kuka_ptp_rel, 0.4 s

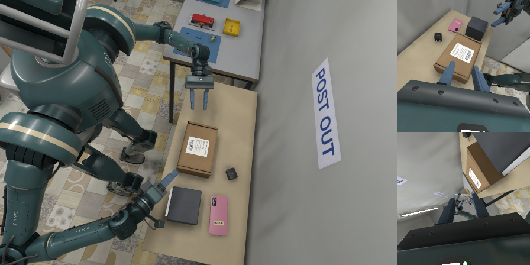R joints -13 51 5 129 -76 45 53, 385 -169 159, 45 86 -25, -32 -10 -94, 40. L joints 29 53 -26 122 -87 64 -31, 416 124 169, 22 -79 -57, -96 -27 0, 40. Torso joints 361. Base. Camera 419 -342 862, 3 45 -89, 97 20 13

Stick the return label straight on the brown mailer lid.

END
